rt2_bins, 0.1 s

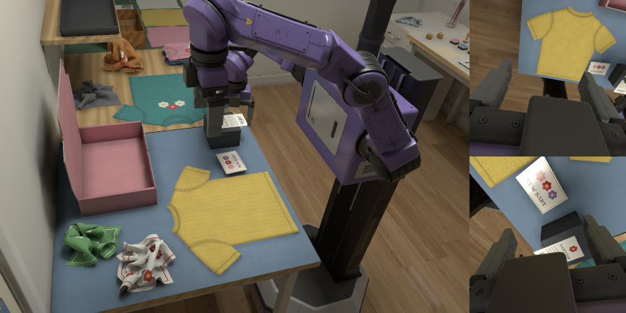R 366 -146 174, 0 0 -100, 94 -33 0, 94. L 547 186 440, 0 0 -100, 0 -100 0, 94. Base. Camera 730 826 896, -28 -71 -64, -95 31 7

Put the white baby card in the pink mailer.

0 128 131 120 128 128 139 0 128 128 128 128 128 128 0 128 128 128
